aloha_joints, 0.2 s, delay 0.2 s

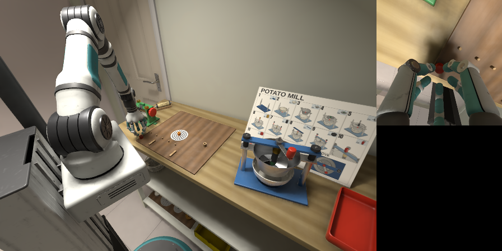R joints -62 44 106 0 29 163, 297 452 1061, 0 0 -100, -18 -98 0, 37, tips 0 -26 146, 25 -8 146, 16 21 147, -15 21 147, -25 -8 147. Torso joints 956. Base. Camera 96 -456 1650, 44 70 -56, 81 -58 -10
[-1.088, 0.775, 1.857, -0.004, 0.506, 2.848, 0.23, 0.000, -0.026, 0.146, 0.025, -0.008, 0.146, 0.016, 0.021, 0.147, -0.015, 0.021, 0.147, -0.025, -0.008, 0.147, 0.956, 0.000, 0.000, 0.000]

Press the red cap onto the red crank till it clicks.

[-1.088, 0.841, 1.835, -0.005, 0.460, 2.848, 0.23, 0.000, -0.027, 0.146, 0.025, -0.009, 0.146, 0.016, 0.021, 0.147, -0.015, 0.021, 0.147, -0.025, -0.008, 0.147, 0.956, 0.000, 0.000, 0.000]
